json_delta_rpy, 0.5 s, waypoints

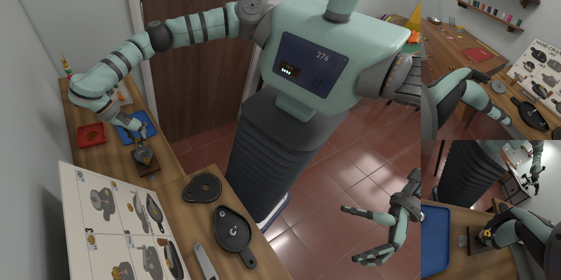R 513 -270 73, 0 0 -100, -54 84 0, 10, tips 13 28 104, 20 52 105, 5 50 105. L 340 323 154, 54 -71 -45, -72 -67 19, 81, tips 13 10 103, 18 -89 104, 3 -89 105. Base. Camera 682 184 601, -50 -42 -76, -71 70 8

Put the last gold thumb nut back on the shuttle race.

{"right": {"position": {"x": 1.6, "y": 9.9, "z": -1.7}, "rotation": {"roll": -0.3, "pitch": -0.4, "yaw": 7.8}, "grip": 0.00, "thumb": {"thumb_x": 1.0, "thumb_y": 9.0, "thumb_z": -3.0}, "index": {"index_x": -1.0, "index_y": -5.0, "index_z": -2.0}, "middle": {"middle_x": 0.0, "middle_y": -5.0, "middle_z": -2.0}}, "left": {"position": {"x": -0.7, "y": -0.2, "z": 0.3}}, "base": {"forward": 0.0, "left": -0.1, "turn_left": 0.0}}
